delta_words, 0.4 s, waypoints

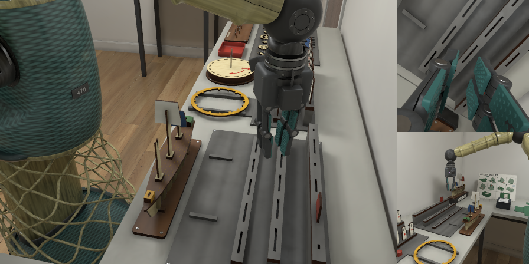R 132 392 547, -1 100 0, 99 1 17, 22. Base. Camera 591, -1 56 83, 100 1 0

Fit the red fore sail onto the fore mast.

R right 75 down 56 near 45 tipnear 1 cw 22 B500500500
